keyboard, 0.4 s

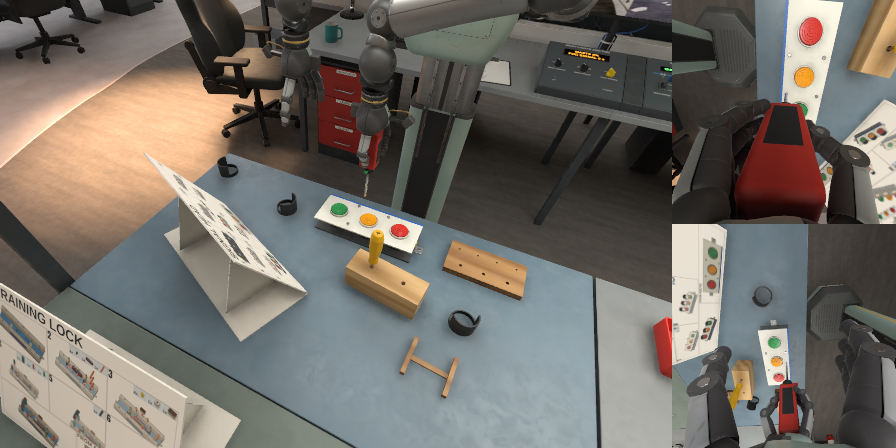R -81 442 822, 1 100 0, 43 0 90, 126, tips 0 -73 145, 23 71 147, 0 71 147, -23 71 147. L 97 525 731, 2 100 2, -44 3 -90, 35, tips 0 27 145, 23 -24 147, 0 -26 147, -23 -22 147. Base. Camera 759, 2 73 68, 100 -2 0

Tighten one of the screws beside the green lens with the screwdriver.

R> d1 L> a10 f15 w6 x15
